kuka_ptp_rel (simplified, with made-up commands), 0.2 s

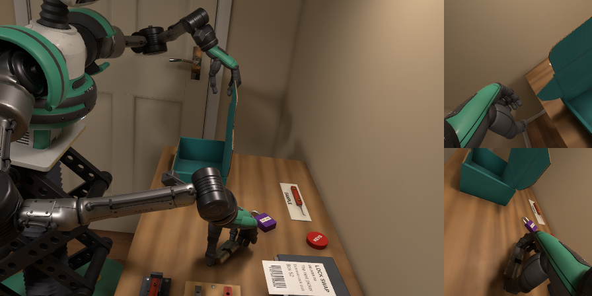R joints 34 64 -24 97 91 -68 -43, 506 -322 17, 1 0 -100, 57 82 0, 76, tips 15 1 124, 21 91 125, 4 93 125, -12 94 122, -28 96 107. L joints 86 61 -58 124 65 -92 57, 482 189 203, 0 0 -100, -100 0 0, 30, tips 15 -25 125, 21 -69 125, 4 -69 125, -12 -70 122, -27 -72 110. Torso joints 228. Base. Camera 436 -917 532, 6 90 -43, 99 0 12

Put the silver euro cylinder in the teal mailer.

R: PTP_REL {A1 -0.17, A2 -0.47, A3 -0.26, A4 -0.62, A5 -0.27, A6 0.33, A7 -0.53}
R: GRIP(55.7)
R: SET_thumb({thumb_x 0.0, thumb_y 2.2, thumb_z -0.1})
R: SET_index({index_x 0.0, index_y -3.1, index_z 0.0})
R: SET_middle({middle_x 0.0, middle_y -2.6, middle_z 0.0})
R: SET_ring({ring_x 0.0, ring_y -2.7, ring_z 0.0})
R: SET_little({little_x 0.2, little_y -3.2, little_z 1.4})
L: PTP_REL {A1 0.03, A2 -0.14, A3 -0.05, A4 -0.10, A5 -0.06, A6 -0.05, A7 0.00}
L: GRIP(29.4)
